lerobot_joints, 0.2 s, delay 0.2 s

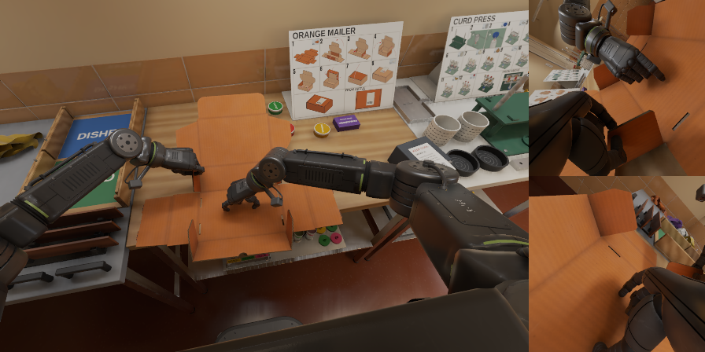R joints 55 29 -83 88 81 -46 -37, 459 -4 10, 0 0 -100, 6 100 0, 43, tips 13 2 99, 13 79 101, 5 37 63, -8 34 55, -18 33 50. L joints 54 39 -67 78 102 -54 -79, 556 116 75, 23 -14 -96, 9 99 -13, 0, tips 13 -35 89, 16 -46 92, 5 -38 52, -8 -34 48, -18 -34 43. Torso joints 823. Base. Head -10 54. Camera 124 -14 624, 58 -10 -81, -17 -98 0
{"right_j1.pos": 54.5, "right_j2.pos": 29.0, "right_j3.pos": -83.5, "right_j4.pos": 87.8, "right_j5.pos": 80.9, "right_j6.pos": -45.9, "right_j7.pos": -37.2, "right_grip.pos": 53, "right_thumb_x.pos": 13.2, "right_thumb_y.pos": 2.0, "right_thumb_z.pos": 99.2, "right_index_x.pos": 12.9, "right_index_y.pos": 78.6, "right_index_z.pos": 100.7, "right_middle_x.pos": 5.4, "right_middle_y.pos": 36.7, "right_middle_z.pos": 62.7, "right_ring_x.pos": -8.2, "right_ring_y.pos": 33.8, "right_ring_z.pos": 55.2, "right_little_x.pos": -17.9, "right_little_y.pos": 32.5, "right_little_z.pos": 50.2, "left_j1.pos": 54.3, "left_j2.pos": 38.6, "left_j3.pos": -67.1, "left_j4.pos": 77.8, "left_j5.pos": 102.5, "left_j6.pos": -53.8, "left_j7.pos": -79.0, "left_grip.pos": 0, "left_thumb_x.pos": 12.6, "left_thumb_y.pos": -34.7, "left_thumb_z.pos": 89.5, "left_index_x.pos": 15.5, "left_index_y.pos": -46.2, "left_index_z.pos": 91.6, "left_middle_x.pos": 5.2, "left_middle_y.pos": -37.9, "left_middle_z.pos": 52.5, "left_ring_x.pos": -7.9, "left_ring_y.pos": -34.4, "left_ring_z.pos": 47.9, "left_little_x.pos": -18.0, "left_little_y.pos": -33.8, "left_little_z.pos": 43.4, "t1.pos": 822.9, "forward.pos": 0.0, "left.pos": 0.0, "turn_left.pos": 0.0, "pan.pos": -10.0, "tilt.pos": 54.0}

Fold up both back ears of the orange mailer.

{"right_j1.pos": 54.0, "right_j2.pos": 28.2, "right_j3.pos": -83.8, "right_j4.pos": 86.0, "right_j5.pos": 81.1, "right_j6.pos": -45.6, "right_j7.pos": -38.1, "right_grip.pos": 52, "right_thumb_x.pos": 12.6, "right_thumb_y.pos": 3.0, "right_thumb_z.pos": 99.1, "right_index_x.pos": 12.3, "right_index_y.pos": 77.9, "right_index_z.pos": 101.2, "right_middle_x.pos": 5.4, "right_middle_y.pos": 36.7, "right_middle_z.pos": 62.8, "right_ring_x.pos": -8.3, "right_ring_y.pos": 34.0, "right_ring_z.pos": 55.0, "right_little_x.pos": -17.5, "right_little_y.pos": 32.7, "right_little_z.pos": 49.8, "left_j1.pos": 47.1, "left_j2.pos": 47.6, "left_j3.pos": -67.6, "left_j4.pos": 94.5, "left_j5.pos": 96.0, "left_j6.pos": -43.1, "left_j7.pos": -75.7, "left_grip.pos": 0, "left_thumb_x.pos": 18.2, "left_thumb_y.pos": -52.3, "left_thumb_z.pos": 77.3, "left_index_x.pos": 19.8, "left_index_y.pos": -29.7, "left_index_z.pos": 79.0, "left_middle_x.pos": 5.2, "left_middle_y.pos": -37.4, "left_middle_z.pos": 53.2, "left_ring_x.pos": -8.9, "left_ring_y.pos": -35.3, "left_ring_z.pos": 46.9, "left_little_x.pos": -17.8, "left_little_y.pos": -34.3, "left_little_z.pos": 42.8, "t1.pos": 821.9, "forward.pos": -0.1, "left.pos": 0.0, "turn_left.pos": 0.0, "pan.pos": -10.0, "tilt.pos": 54.0}
